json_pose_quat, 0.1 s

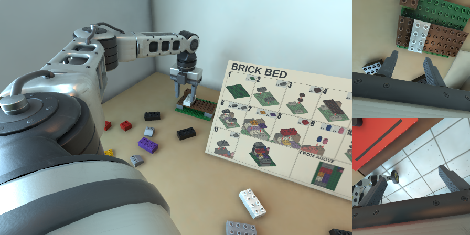R 378 -530 184, 0 0 -100, 0 -100 0, 110. L 458 525 83, 0 1 -100, 47 -88 -1, 55. Base. Head 54 40. Camera 89 69 468, 44 62 -65, 81 -58 0
{"right": {"position": [0.378, -0.530, 0.184], "rotation": [0.000, -1.000, 0.000, 0.000], "gripper": 0.110}, "left": {"position": [0.458, 0.525, 0.083], "rotation": [0.004, -0.971, -0.241, 0.000], "gripper": 0.055}, "base": [0.000, 0.000, 0.000], "head": [0.951, 0.705]}

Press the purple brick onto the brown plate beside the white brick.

{"left": {"position": [0.404, 0.504, 0.085], "rotation": [0.001, -0.974, -0.228, 0.003], "gripper": 0.086}}
